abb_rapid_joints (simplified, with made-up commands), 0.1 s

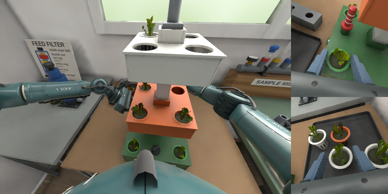R joints 72 14 -77 50 -61 53 -66, 623 34 65, 11 80 -59, 99 -14 0, 59. L joints 87 44 -102 105 -56 38 -54, 438 24 91, -2 -77 -64, -100 4 0, 52. Torso joints 263. Base. Head 0 42. Camera 113 0 467, 74 0 -67, 0 -100 0
T_ROB_R: MoveAbsJ [72.2,14.3,-77.0,49.9,-60.5,53.5,-65.9], v10, fine, tool0;
T_ROB_R: g_MoveTo 58.7;
T_ROB_L: MoveAbsJ [87.3,44.2,-102.1,104.7,-55.7,37.6,-54.2], v10, fine, tool0;
T_ROB_L: g_MoveTo 52.2;
Set_torso [262.6];
Set_base [0.0,0.0,0.0];
Set_head [-0.1,42.3];

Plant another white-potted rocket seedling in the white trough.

T_ROB_R: g_MoveTo 50.1;
T_ROB_L: MoveAbsJ [87.4,44.2,-102.1,104.8,-55.7,37.7,-54.2], v10, fine, tool0;
T_ROB_L: g_MoveTo 67.2;
Set_base [-0.1,-0.2,0.0];
Set_head [-0.1,42.2];
